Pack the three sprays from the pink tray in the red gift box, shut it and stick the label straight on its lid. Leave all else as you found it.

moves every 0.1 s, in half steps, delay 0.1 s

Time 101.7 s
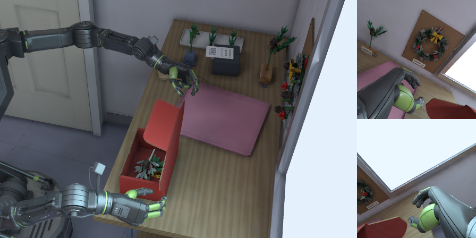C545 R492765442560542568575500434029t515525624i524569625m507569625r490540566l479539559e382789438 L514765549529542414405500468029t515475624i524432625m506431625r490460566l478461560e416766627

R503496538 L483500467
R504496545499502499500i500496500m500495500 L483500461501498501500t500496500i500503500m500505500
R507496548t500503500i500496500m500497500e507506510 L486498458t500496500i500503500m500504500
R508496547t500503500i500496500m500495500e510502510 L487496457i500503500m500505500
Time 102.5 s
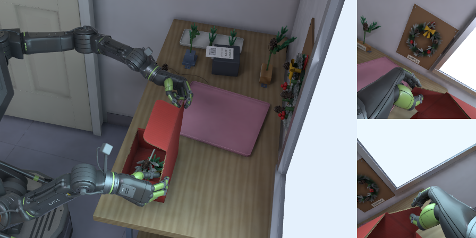C545 R495765457561542567574499433011t515532624i524560625m507557625r490540566l479539559e385792442 L510766534529543414406499467010t516467624i524440625m506442626r490460566l478461560e418766619

R497498503t500504500i500496500m500495500 Lt499496500i500504500m500505500
Rt500504500i500495500m499495499 Lt499496500i500504500m500506499
Rt500504500i500495500m499499499 Lt500501500i500504500m500500499
Rt500499500i500495500 Li500504500
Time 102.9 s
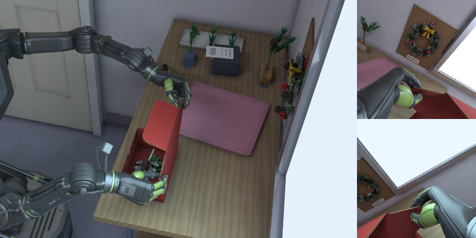C545 R495765457561542567574499433004t515535624i524554625m506554626r490540566l479539559e385792442 L510766534529543414406500467005t515465625i524445625m506445626r490460566l478461560e418766619

Rt501504499i499499500m500496499 Li500504500
Rt501512496i498496498m500492497r500501498l500501498 Lt500496499i499500500m500503499
Rt502521492i498493496m499488494r500500497l501500497 Lt501487496i498503498m500507497r500500498l500499498
Rt502522491i498492496m499488493l501501497 L497498503t502479492i498507496m499510495r500500497l501500497
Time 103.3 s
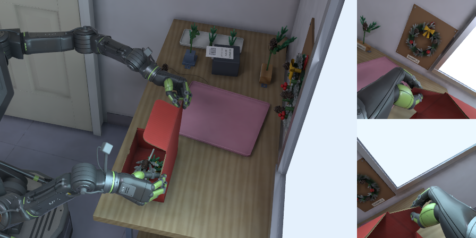C545 R495765457561542567574499433000t515537624i523551624m506553625r490540564l479539557e385792442 L510766534529543414405500467001t515463624i523448624m507445625r490460565l478461559e418766619

Rm499487494r500500497l501501497 Lt502478491i498508496m499511494l501499497
Rr500500497 Lt502480492m499511494r500500497l501499497
Rm497488494l500500498 Lr500500497
Rt502520492r500500497l500500498 Ll500500498
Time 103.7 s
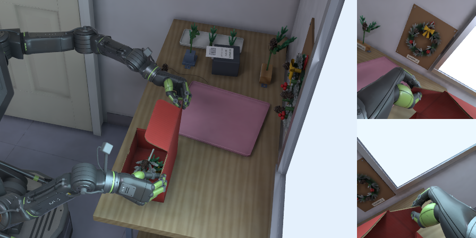C545 R495765457561542567574499433000t515538623i523551624m508552626r490540561l479540555e385792442 L510766534529543414405500468000t515461623i522448624m507446625r490460562l479460556e418766619

Lr500500497l500500498
Rr500501497l500501498
Lt503482493r500499497l500499498
L497498506
R489500502501506501500m501487493r500501498l500501498 L490500507500494500500
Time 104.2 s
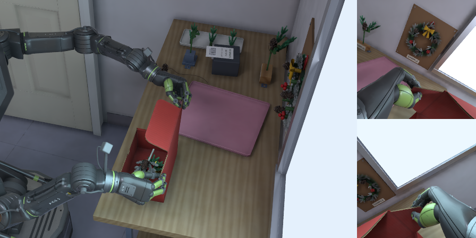C545 R495765457561542567574499433000t514538623i523551624m504553626r490541558l478541552e385792442 L509766534530542414406500467000t515461623i522448624m507446625r490459558l479459553e418766619

R479500506501512501500 L481500506500488497500m499511494r499499498l500499498
R471500513500518503500e492512497 L472500505500480497500e498502513
R467500520500522503500m502487492r499502499e485518495 L465500500500476500500
R467500526500524500500 L461498493499476501500m498512494r500498499
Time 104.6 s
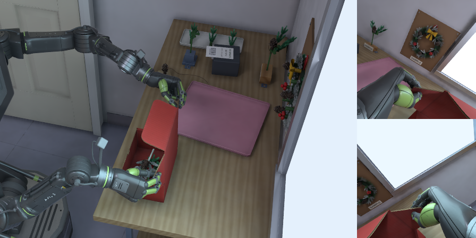C545 R489765460570542557563500423000t512538623i523550624m501552626r490543556l478542551e382795441 L504766535543542420412501453000t515461623i522448624m508446625r490458556l478458551e417766621

R469500531500524500500 L459498486499476501500
R475500537501524501500 L461498476500476500500
R480500540501524501500 L463498469500478500500
R486500543500522500500 L466498463500478500500
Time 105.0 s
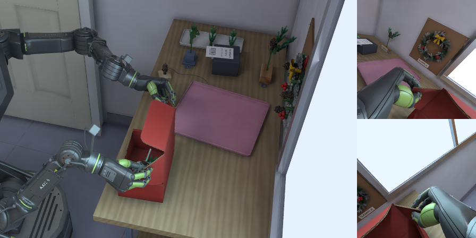C545 R484765466580542543547500412000t514538623i523551624m502550624r490543556l478542550e382798443 L497766531557542430422500437000t515460623i522448624m507447624r490457556l478458551e418767617

R488500546500522500500i498491496m503490495 L472498461500478500500
R494498546500522500500 L475498458500478500500e507486437
R497498547500520500500 L479498460500478500500i499508497m498508496
R500498535501512501500 L487498474500488500500
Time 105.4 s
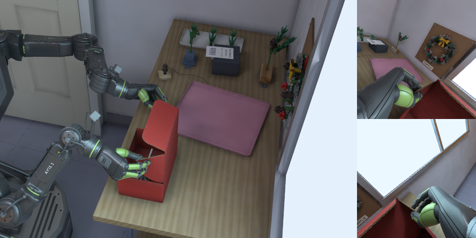C545 R483765472586542530533500406000t515537624i523552624m503549624r490543556l478542550e388800451 L494766525568541440434501425000t517462624i522448624m506449624r490457556l478458551e419766605

Rt500521492m503491496 L492498486t501480492
hold
R501498513500496500500
Rm498492496
